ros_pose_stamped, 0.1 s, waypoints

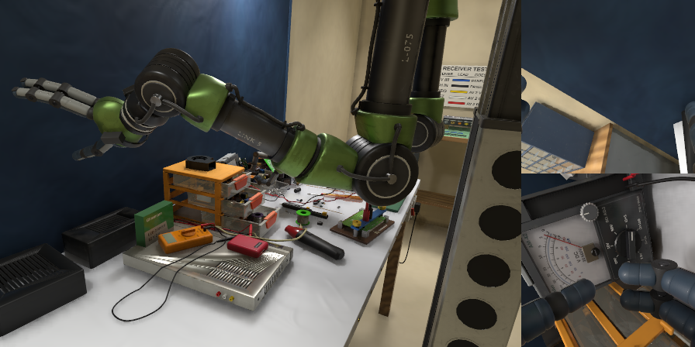R 564 -230 110, 81 23 -54, -56 4 -83, 17, tips 0 -18 130, 12 16 130, -12 16 130. L 560 444 374, 93 35 -9, 12 -54 -83, 126, tips 0 75 145, 12 -74 147, -12 -74 147. Base. Camera -6 766 475, 45 -84 -30, -87 -49 3
right_pose: {position: {x: 0.5642, y: -0.2296, z: 0.1097}, orientation: {x: -0.646, y: 0.593, z: -0.251, w: 0.411}}
right_gripper: {position: 0.0170}
right_thumb: {thumb_x: 0.0000, thumb_y: -0.0181, thumb_z: 0.1295}
right_index: {index_x: 0.0115, index_y: 0.0162, index_z: 0.1304}
right_middle: {middle_x: -0.0115, middle_y: 0.0159, middle_z: 0.1302}
left_pose: {position: {x: 0.5598, y: 0.4440, z: 0.3737}, orientation: {x: -0.701, y: 0.229, z: -0.527, w: 0.423}}
left_gripper: {position: 0.1261}
left_thumb: {thumb_x: 0.0000, thumb_y: 0.0752, thumb_z: 0.1454}
left_index: {index_x: 0.0115, index_y: -0.0741, index_z: 0.1465}
left_middle: {middle_x: -0.0115, middle_y: -0.0741, middle_z: 0.1465}
base: {forward: 0.0000, left: 0.0000, turn_left: 0.000}

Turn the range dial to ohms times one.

right_pose: {position: {x: 0.5583, y: -0.2318, z: 0.1254}, orientation: {x: -0.649, y: 0.589, z: -0.253, w: 0.410}}
right_thumb: {thumb_x: 0.0000, thumb_y: -0.0178, thumb_z: 0.1294}
right_index: {index_x: 0.0115, index_y: 0.0165, index_z: 0.1305}
right_middle: {middle_x: -0.0115, middle_y: 0.0161, middle_z: 0.1304}
left_pose: {position: {x: 0.5603, y: 0.4434, z: 0.3732}, orientation: {x: -0.701, y: 0.229, z: -0.527, w: 0.423}}
